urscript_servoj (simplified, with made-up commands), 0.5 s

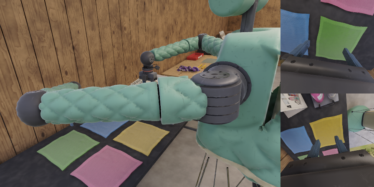R joints 94 53 -97 127 89 -85 -16, 609 -187 312, 0 0 -100, -100 1 0, 48. L joints 87 35 -102 84 88 -76 50, 887 176 183, 0 0 -100, 0 100 0, 110. Torso joints 800. Base. Camera -47 744 774, 57 -73 -39, -80 -60 -5
right: servoj([1.6329, 0.9301, -1.6926, 2.2222, 1.5496, -1.4900, -0.2737])
right: rq_move(143)
left: servoj([1.5171, 0.6091, -1.7724, 1.4699, 1.5427, -1.3311, 0.8698])
left: rq_move(0)
set_torso([0.800])
set_base([0.000, 0.000, 0.0000])

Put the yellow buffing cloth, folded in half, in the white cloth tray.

right: servoj([1.6092, 0.9280, -1.7021, 2.2172, 1.5224, -1.4755, -0.2784])
left: servoj([1.5115, 0.6136, -1.7750, 1.5172, 1.5271, -1.3282, 0.8075])
set_base([0.000, 0.000, -0.0001])
